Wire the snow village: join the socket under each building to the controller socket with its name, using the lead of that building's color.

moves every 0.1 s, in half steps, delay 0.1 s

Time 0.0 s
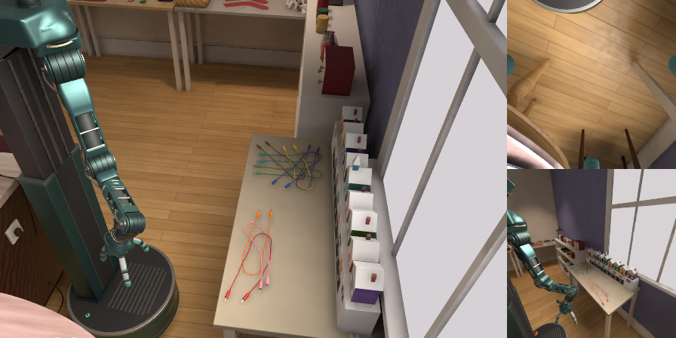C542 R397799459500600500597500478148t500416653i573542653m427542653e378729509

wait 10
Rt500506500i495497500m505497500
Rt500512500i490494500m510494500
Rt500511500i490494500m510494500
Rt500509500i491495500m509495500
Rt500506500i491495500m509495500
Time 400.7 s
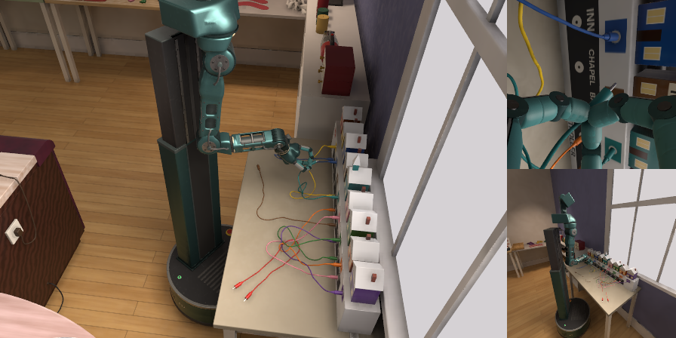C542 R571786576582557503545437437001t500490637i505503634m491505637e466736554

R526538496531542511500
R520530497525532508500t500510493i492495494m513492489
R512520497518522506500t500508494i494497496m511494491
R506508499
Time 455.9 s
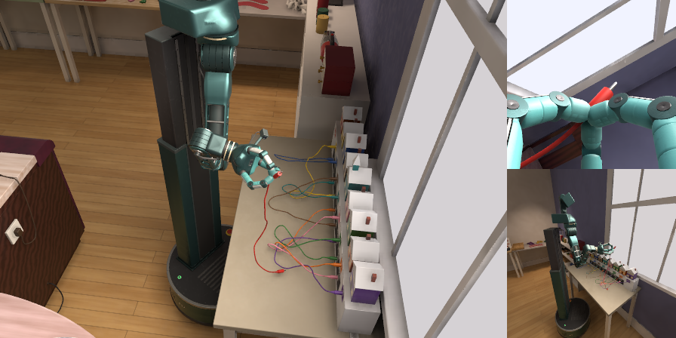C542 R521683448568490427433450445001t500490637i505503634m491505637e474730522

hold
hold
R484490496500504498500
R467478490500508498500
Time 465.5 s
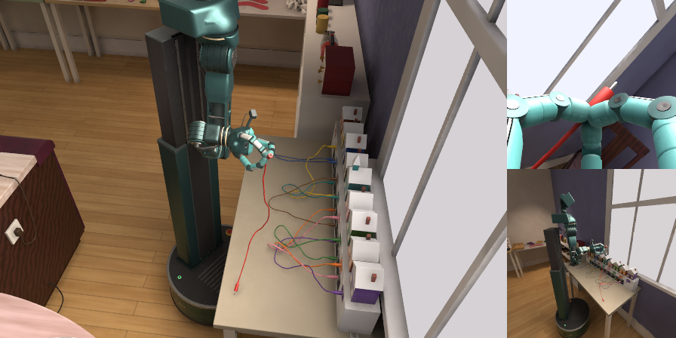C542 R519687473570492429428487431001t500490637i505503634m491505637e475736545

R567578589543470500500
R563580589543470506500
R559580590542470512500
R557580591540470519500
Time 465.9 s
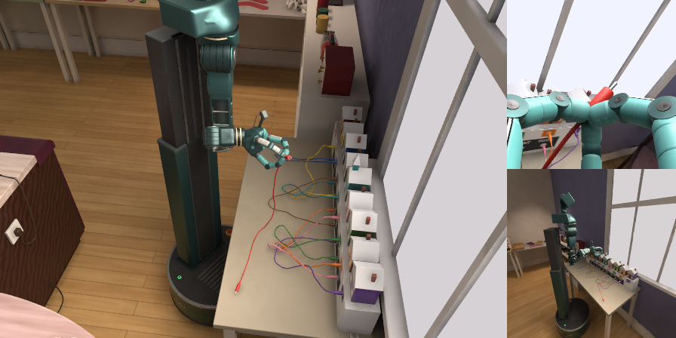C542 R533704492583511445444510418001t500490637i505503634m491505637e478737562

R555580591535470526500
R552580594531468534500
R546582596526468539500
R541580599519466543500
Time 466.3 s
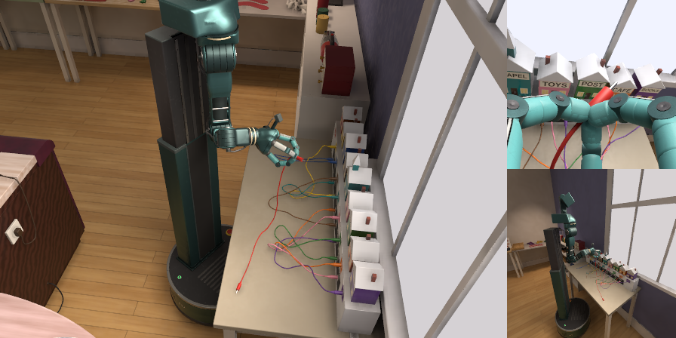C542 R546723515586542472460521411001t500490637i505503634m491505637e474736570

R537580602511466547500
R530576606504466549500
R523572612497466548500
R517564617492466541500
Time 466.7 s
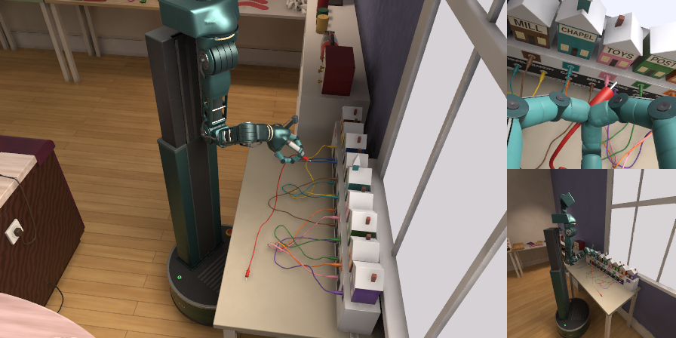C542 R551738534574567491473516405001t500490637i505503634m491505637e469736568

R512560623486468534500
R504558625482468527500
R500558626480468519500
R502562625480470511500
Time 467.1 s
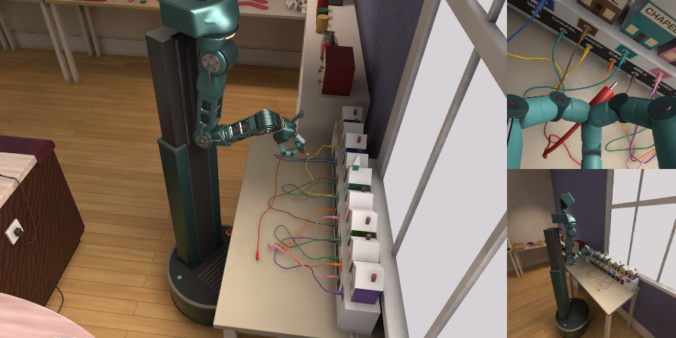C542 R553753563556583497496499400001t500490637i505503634m491505637e462736559

R506566624482470502500
R510568623484470494500
R515570620485472487500
R520578616485474481500
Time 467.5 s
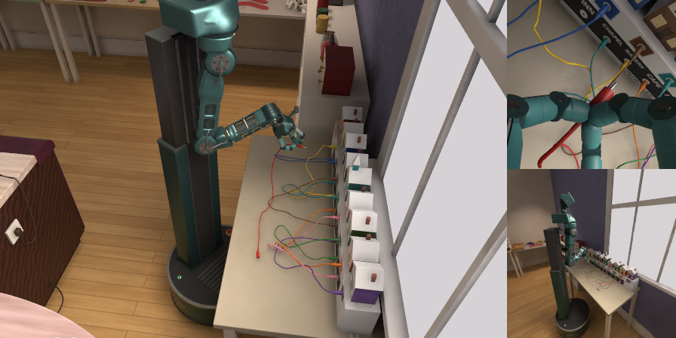C542 R554765584557582497513487402001t500490637i505503634m491505637e462735552

R529584608486478477500
R548592585485484473500
R567592562484492469500
R581578536484498469500
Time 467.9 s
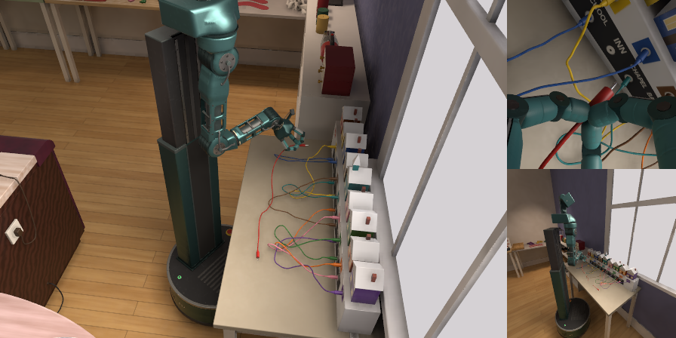C542 R561783604570572495522472407001t500490637i505503634m491505637e470736550

R584560516487502470500
R575540502487502474500
R559526496491502480500
R536510495495502489500
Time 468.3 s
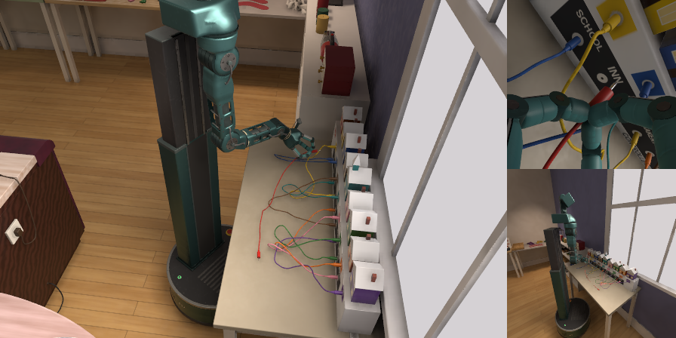C542 R577794607582556488515459410001t500490637i505503634m491505637e481737558

hold
hold
hold
hold
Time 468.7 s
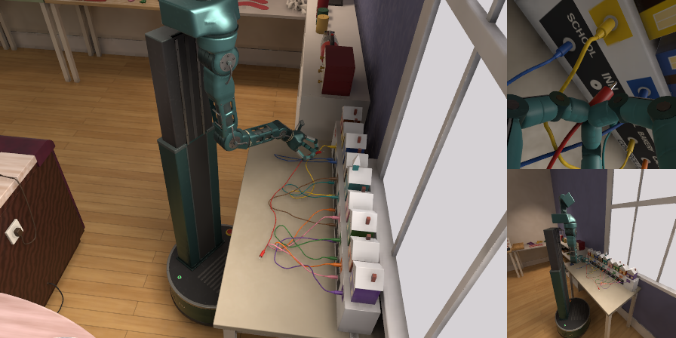C542 R580795606583554487513458410001t500490637i505503634m491505637e483737560

hold
R502502500
R504502499
hold
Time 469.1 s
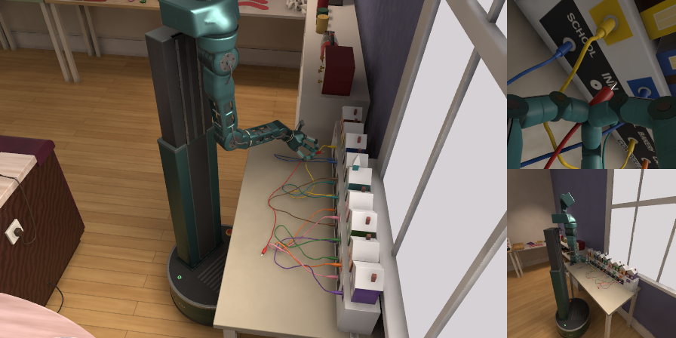C542 R580795606583554487513458410001t500490637i505503634m491505637e483737560

hold
hold
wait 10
R514532497497498513500
R526562489496494528500
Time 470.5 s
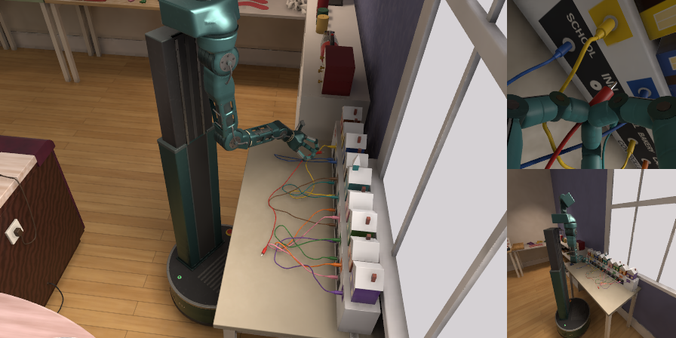C542 R580795606583554487513458410001t500490637i505503634m491505637e484737560

R536572479498494533500
R532564470502496533500
R523544461508498525500
R512524458510500516500
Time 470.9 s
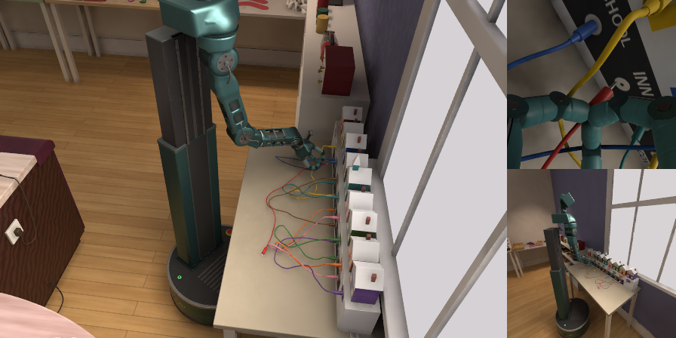C542 R586809602570571489525462411001t500490637i505503634m491505637e495735565

R505510470508502506500
hold
hold
hold
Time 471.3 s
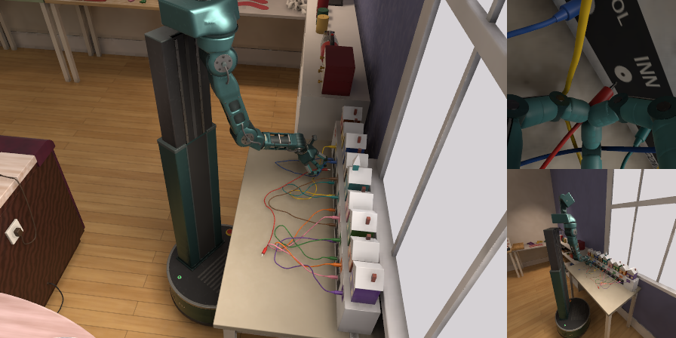C542 R587811597567574492526467409001t500490637i505503634m491505637e498734564

hold
hold
hold
hold
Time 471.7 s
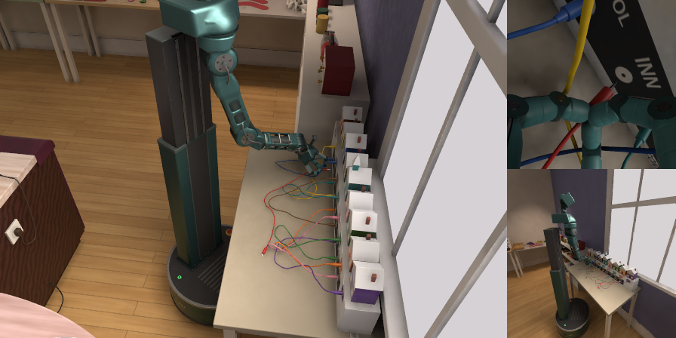C542 R587811597567574492526467409001t500490637i505503634m491505637e498734564

hold
hold
hold
hold
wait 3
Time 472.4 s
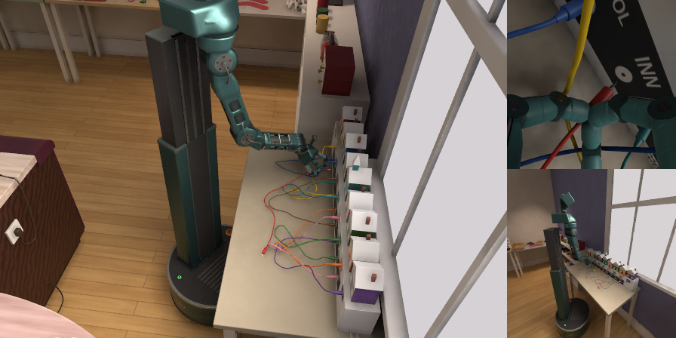C542 R587811597567574492526467409001t500490637i505503634m491505637e498734564

hold
hold
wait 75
R510500500499502504500
R518500498499504506500
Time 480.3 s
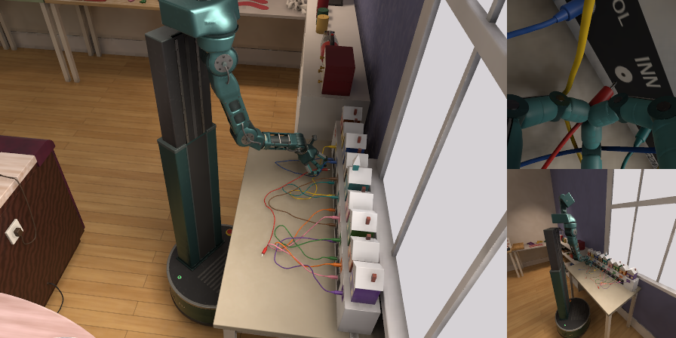C542 R587811597566574492526467409001t500490637i505503634m491505637e498734564

R520500497
R514502497
R510504498
R507502496
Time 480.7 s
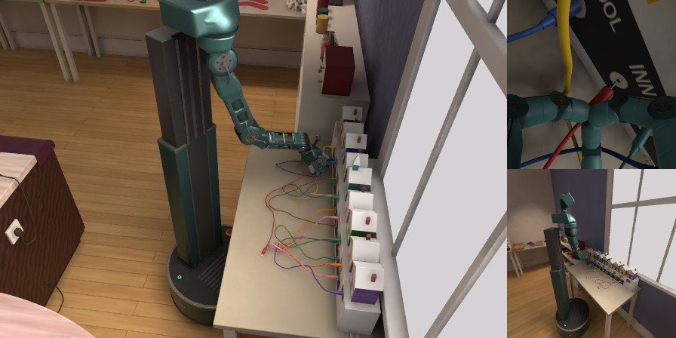C542 R591812597564576491526467409001t500490637i505503634m491505637e503733565

R507502496
R508500498
R508498500
R510498500
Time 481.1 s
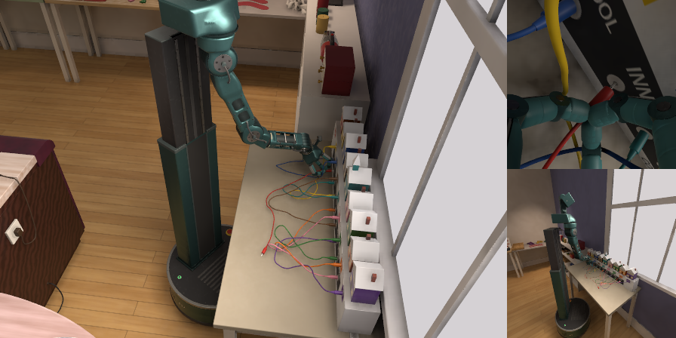C542 R592812596564576491526467409001t500490637i505503634m491505637e504732565

hold
hold
hold
hold
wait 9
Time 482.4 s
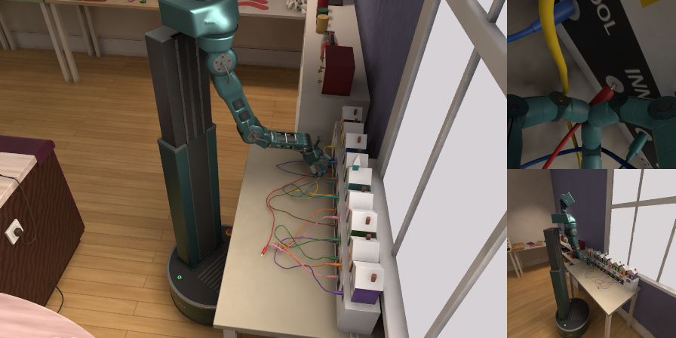C542 R592812596564576491526467409001t500490637i505503634m491505637e505732566

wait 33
R512498499500500490500t500513490i488493490m516491486
R516496498498498482500t500515488i485492487m518489483
R520496499496496476500i485491486m519489482
R522494499496496476500
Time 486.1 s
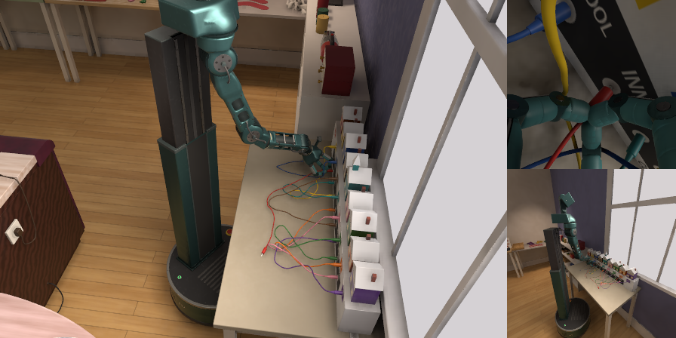C542 R594812596571570491524464410001t500490637i504503634m491505637e503733565

R530490497498498482500
R540486496
R547484497
R547486497
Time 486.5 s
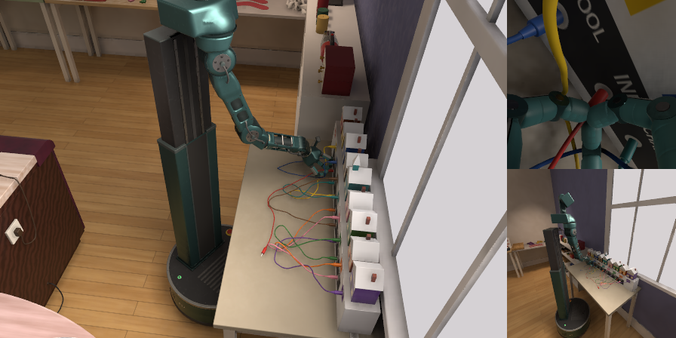C542 R596811596574566491523462411001t500489637i504502633m490506637e505732566

R546484495
R542486496
R522492499
R502500500
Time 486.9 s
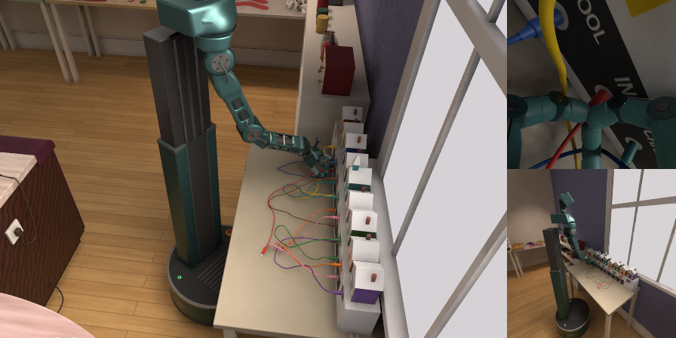C542 R596812596574566491523462411001t500489637i504502633m490506637e506732566

R498502500
hold
R498500500
hold
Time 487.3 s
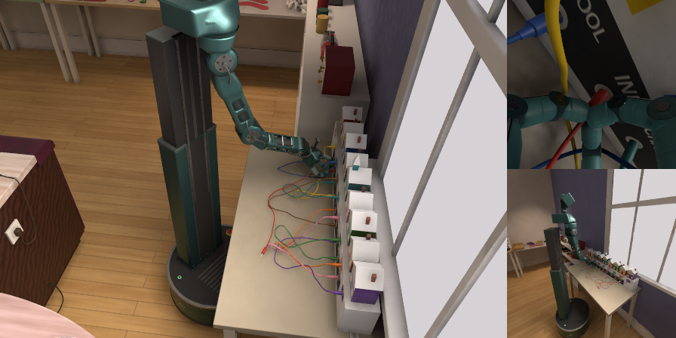C542 R595812596576565491522461410001t500489637i504502633m490506637e503733565

hold
Rt500514490i488493490m517490485
R498500500t500509493i493496494m512493489
R496500501t500499497i504502500m502499495
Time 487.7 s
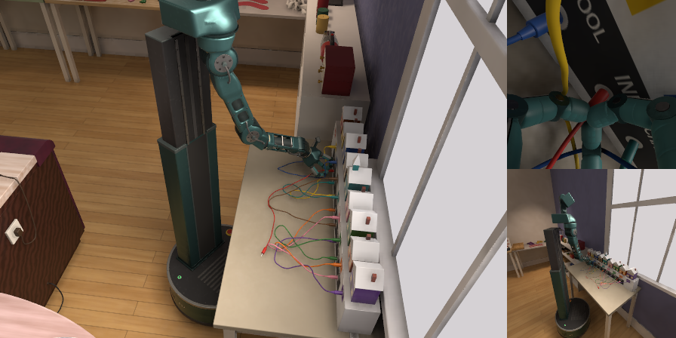C542 R595812596576564491522461410001t500490637i504502634m490506638e503733565

R496498501t500492499i511507502m494503498
R496494499t500491500i512507503m493504499
R494486499t500491501m492505501
R490478500t500496500m493504501
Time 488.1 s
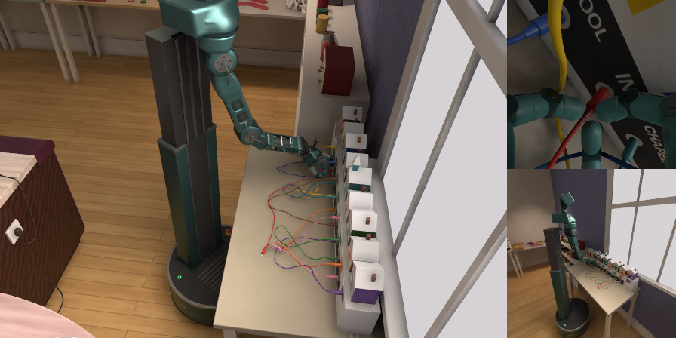C542 R594811596576565491522461410017t500482636i514508636m486508635e502733565

R479468505502500501500t500499500m497501501
R457462509506500507500t500501500m500500501
R432458515509498512500t500502500m502499500
R409450516513496518500
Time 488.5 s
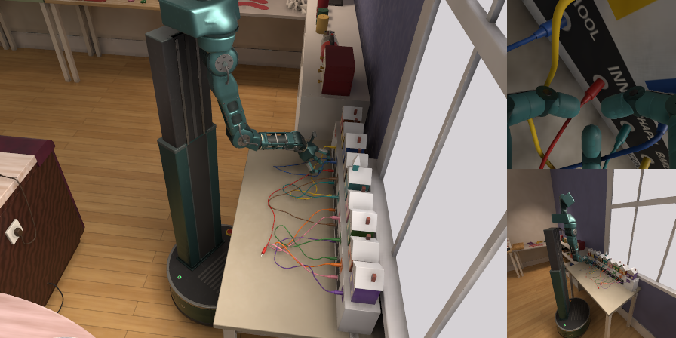C542 R588805597574567492523464409023t500480637i516509637m482510637e494735563

R399438515511496520500
R395430501508500523500
R400426486503506522500
R411432456499514523500
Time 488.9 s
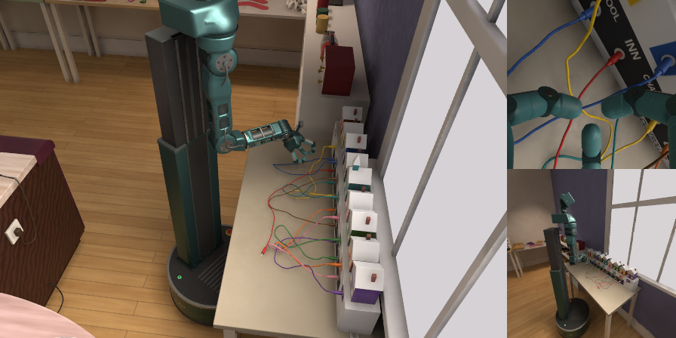C542 R567792599563578498529474408021t500481636i516509637m483510636e478737556

R422442426493524522500
R435460403489536523500
R446478390485546522500
R457492383482554521500
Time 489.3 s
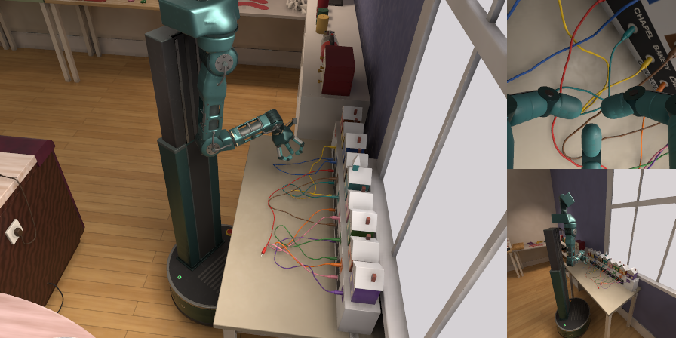C542 R550781580546587481511473404021t500481636i516509637m483510636e464736551

R466498379482560519500
R471500375483566516500
R473502375484570512500
R474502379487572507500
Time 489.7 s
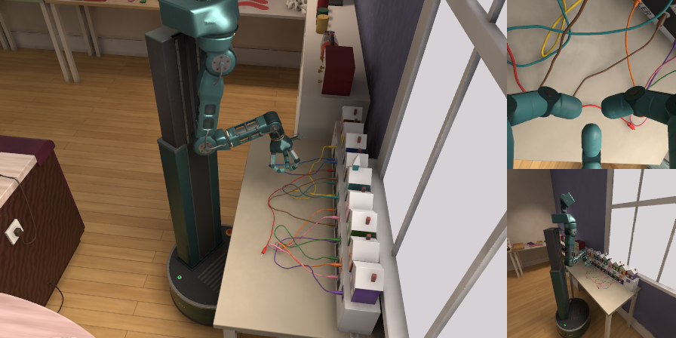C542 R542781555522587456474462411021t500481636i516509637m483510636e461735553

R473506383488574503500
R472516385490574500500
R470530388489574497500
R469546390490572492500
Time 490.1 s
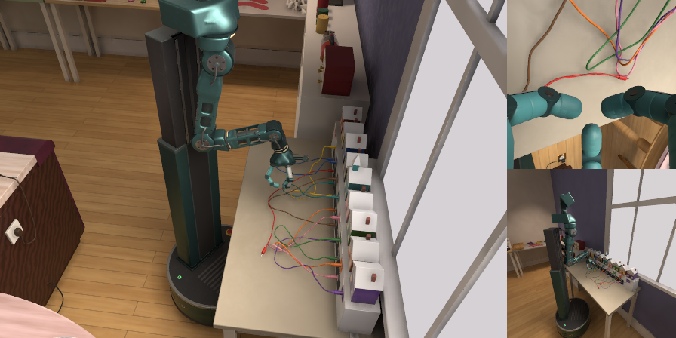C542 R536783534498585447439457433021t500481636i516509637m483510636e461735556

R468562395491570490500
R467574401490562486500
R469578409490554484500
R470576421491544482500
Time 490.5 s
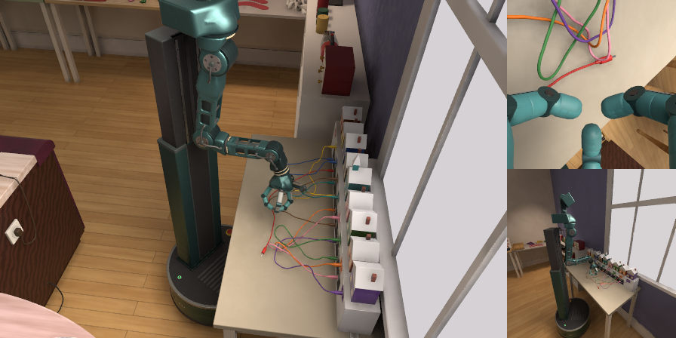C542 R528797512478583448411461475021t500481636i516509637m483510636e464736562

R476568434491536482500
R479556449492528483500
R486542460493520487500
R492524477496512493500
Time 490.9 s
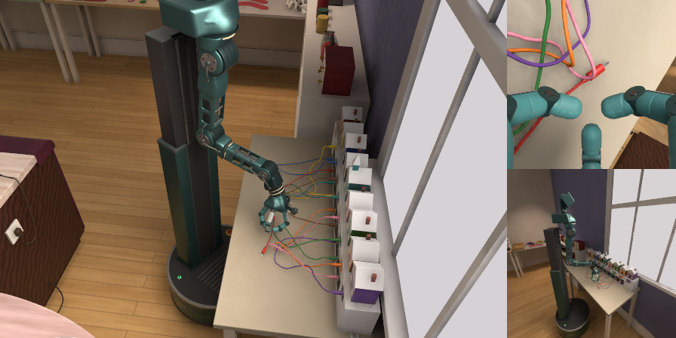C542 R523808502476583450405470495021t500481636i516509637m483510636e466736563

R498510490
hold
hold
R493510487
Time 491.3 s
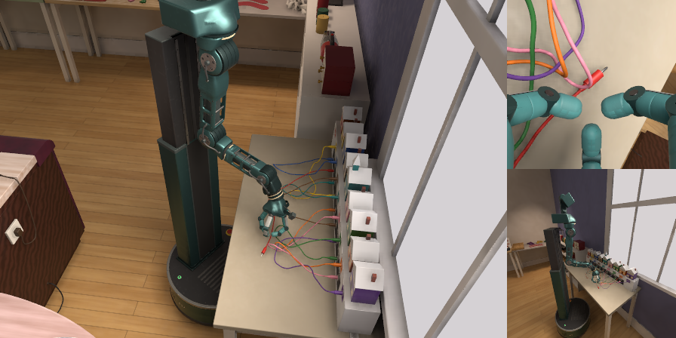C542 R523810499476583449404472499021t500481636i516509637m483510636e467736563

R486520475
R484532467
R486538468
R490538478
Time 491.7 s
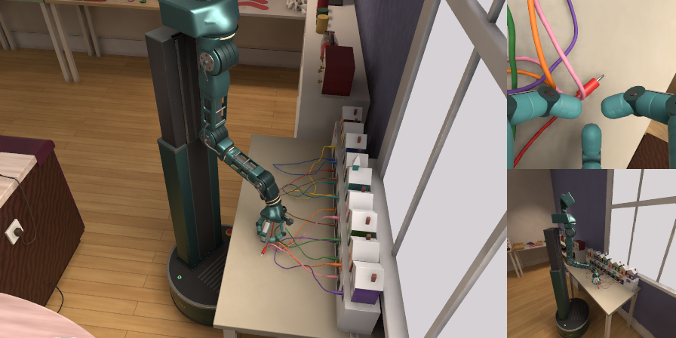C542 R520815495476583449404472499021t500481636i516509637m483510636e470736563

R493534489
R497526497
R498518500
R500510500
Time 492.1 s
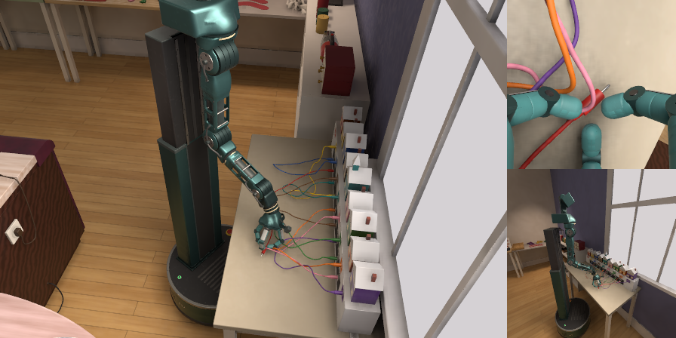C542 R519821492476583449404472499021t500482636i516509637m483510636e473737560

Rt500499501
hold
Rt500498501
Rt500501501i497498500m502499500
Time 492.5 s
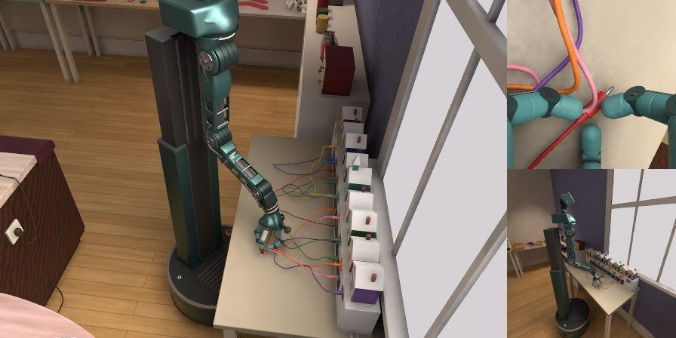C542 R519822492477583449404472499020t500482636i516509637m483510636e473737560

R498504500500496502500t500504501i495497500m504498500
R496506501500492502500m504498500
R494508501500492502500t500504500i495497500m504498500
R494510501t500505500i495497500m501500500
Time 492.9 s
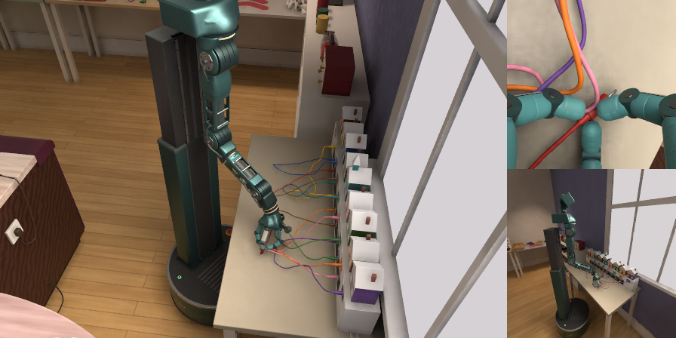C542 R520822492478583448404472496013t500485637i512507637m486508637e473737560

Ri495497500
Rt500499500i495497500
Rt500502498i496498497m504497497
R492506502t500504497i495497496m506496496
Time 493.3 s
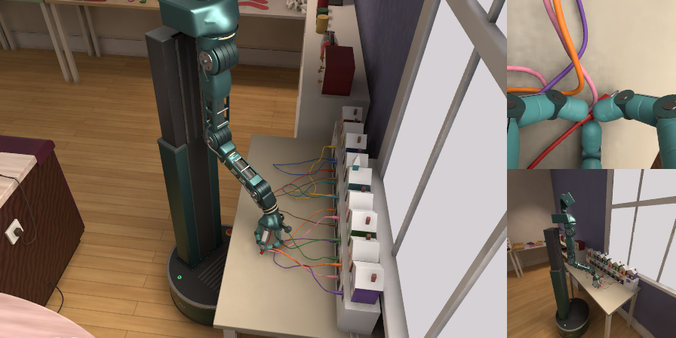C542 R520822492479583448404472495009t500487637i509505637m487508637e473737560

R493502504t500504498i495497496
R493494504
R491492506t500504498i496498498m506496497
R487490507i496498497m507496496
